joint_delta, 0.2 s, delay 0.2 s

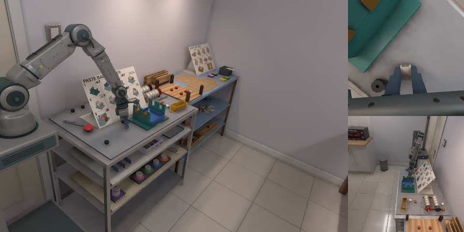R joints 1 52 -13 103 14 16 23, 593 -127 36, 16 -14 -98, -69 -72 0, 18. Torso joints 595. Base. Camera -294 -1007 804, 74 47 -48, 58 -81 12

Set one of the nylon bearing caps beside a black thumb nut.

R500500500500500500500525 B500500500
